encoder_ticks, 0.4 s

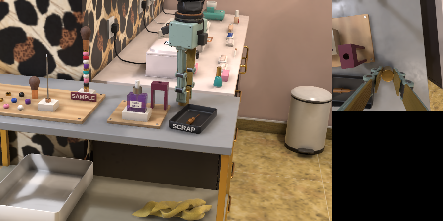R joints 58 64 65 0 51 137, 562 -845 841, 0 0 -100, -26 -97 0, 33. Torso joints 160. Camera 340 844 1424, 15 -92 -35, -98 -18 4
2706,2771,2787,2048,2634,3609,33,160

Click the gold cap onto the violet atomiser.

2692,2719,2803,2050,2672,3616,24,160
